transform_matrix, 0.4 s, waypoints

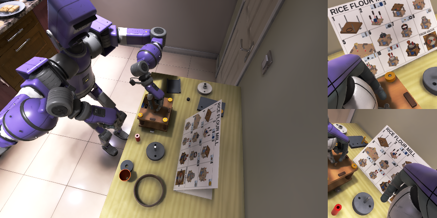R 458 -215 1163, 0 0 -100, 80 61 0, 28, tips 15 17 124, 15 76 125, 6 44 74, -10 40 66. L 501 33 997, 7 -34 -94, -98 -17 -1, 6, tips 15 -32 124, 16 -62 126, 6 -44 74, -10 -40 66. Base. Camera 798 -405 1786, -27 48 -83, 87 50 1
right matrix: -0.606 0.796 -0.003 0.458 0.796 0.606 -0.001 -0.215 0.001 -0.003 -1.000 1.163; gripper: 0.028; thumb: 0.015 0.017 0.124; index: 0.015 0.076 0.125; middle: 0.006 0.044 0.074; ring: -0.010 0.040 0.066
left matrix: 0.159 -0.985 0.068 0.501 -0.923 -0.173 -0.343 0.033 0.349 -0.008 -0.937 0.997; gripper: 0.006; thumb: 0.015 -0.032 0.124; index: 0.016 -0.062 0.126; middle: 0.006 -0.044 0.074; ring: -0.010 -0.040 0.066
base: 0.000 0.000 0.000

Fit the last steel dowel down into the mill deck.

left matrix: 0.159 -0.985 0.067 0.501 -0.923 -0.173 -0.343 0.033 0.349 -0.008 -0.937 0.999; index: 0.015 -0.062 0.125; middle: 0.006 -0.043 0.074; ring: -0.010 -0.040 0.065
